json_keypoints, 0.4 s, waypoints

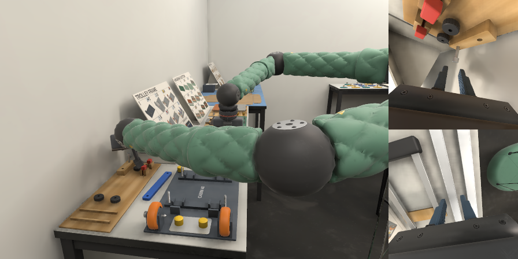R 715 -132 842, 0 0 -100, -100 0 0, 34. L 1068 11 886, 43 -75 -50, 87 50 0, 26. Base. Camera 645 860 1218, 19 -94 -29, -98 -19 -3
{"right": {"points": [714.8, -131.6, 962.1, 741.8, -131.5, 842.1, 688.0, -131.7, 842.1]}, "left": {"points": [1016.2, 100.9, 945.6, 1088.3, 22.3, 885.9, 1048.1, -0.8, 885.8]}, "base": [0.0, 0.0, 0.000]}

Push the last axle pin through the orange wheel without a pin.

{"right": {"points": [715.7, -131.4, 961.5, 742.6, -131.4, 841.5, 688.8, -131.5, 841.5]}, "left": {"points": [1017.1, 100.7, 928.3, 1088.2, 22.1, 867.5, 1048.0, -0.7, 867.5]}, "base": [-0.1, -0.1, 0.000]}
